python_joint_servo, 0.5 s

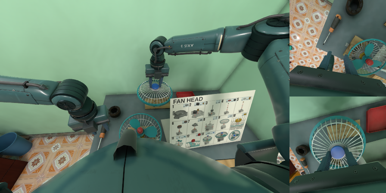R joints 105 27 -113 87 -76 76 -121, 509 -128 1004, 1 -1 -100, -7 -100 1, 42. L joints 107 44 -114 137 90 -73 101, 295 143 983, 1 -1 -100, 18 -98 1, 40. Torso joints 440. Base. Head -8 48. Camera 107 -11 1366, 66 -9 -74, -14 -99 0
right.servo_j([1.839, 0.478, -1.969, 1.525, -1.324, 1.324, -2.107])
right.gripper.move(0.042)
left.servo_j([1.874, 0.772, -1.981, 2.397, 1.570, -1.274, 1.761])
left.gripper.move(0.040)
torso.move(0.440)
base.move(0.000, 0.000, 0.000)
head.move(-0.141, 0.836)

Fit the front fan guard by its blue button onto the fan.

right.servo_j([1.888, 0.358, -1.949, 1.779, -1.331, 1.263, -1.747])
right.gripper.move(0.032)
left.servo_j([1.889, 0.914, -2.016, 2.431, 1.549, -1.302, 1.657])
